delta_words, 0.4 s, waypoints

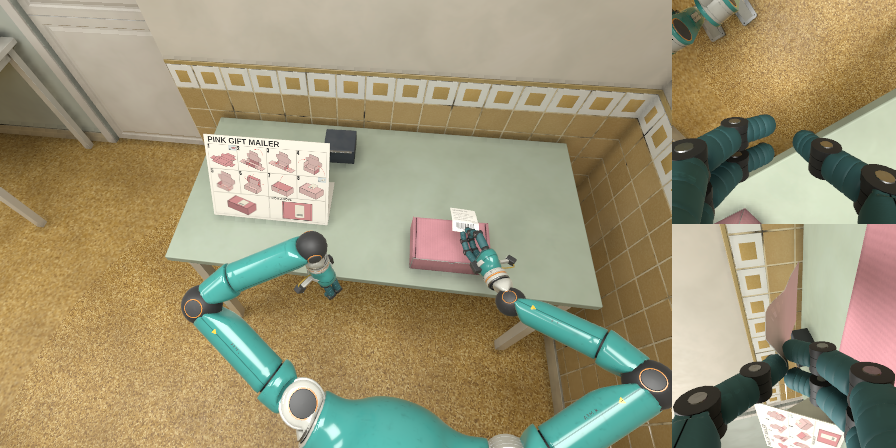R 353 981 540, -24 18 95, -2 98 -20, 0, tips 0 -6 145, 12 7 146, -12 7 146. L -60 1002 387, 9 100 -3, -68 8 73, 12, tips 0 15 146, 12 -14 147, -12 -14 147. Base. Camera 1174, -3 86 51, 100 3 0

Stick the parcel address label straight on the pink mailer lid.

R left 3 down 39t500508495i500493497m500494497 L right 23 up 1 away 16 close 1t500501500i500500500m500500500 B500500500
